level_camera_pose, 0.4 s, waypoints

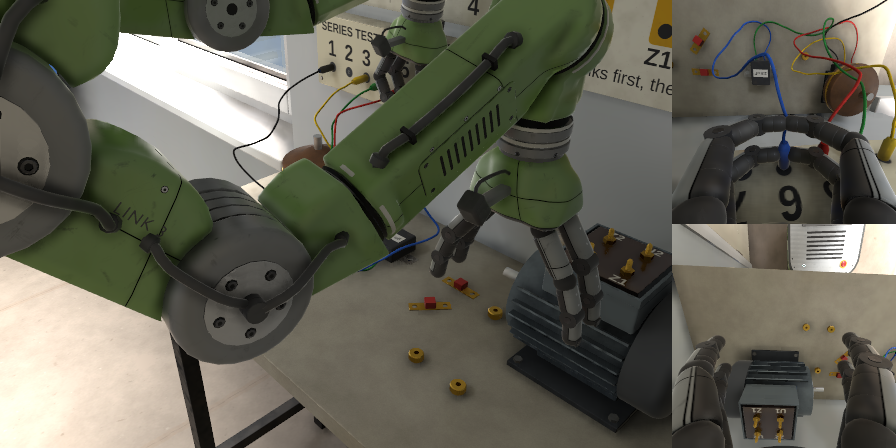R 160 370 481, 0 100 0, -70 0 71, 126, tips 18 -74 147, 18 74 147, -18 74 147, -18 -74 147. L 101 349 915, -9 99 12, -65 -16 74, 0, tips 19 6 130, 18 -4 130, -18 -11 128, -18 11 129. Base. Camera 577, -1 52 85, 100 3 0
R540592370500600500430500571126t500500500i500500500m500500500r500500500 L525587479491599512435484574000t500500500i500500500m500500500r500500500 B500500500

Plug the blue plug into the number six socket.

R540593371500600500430500571126 L527587481492599513435484574000t500485488i500525480m500523484r500476484
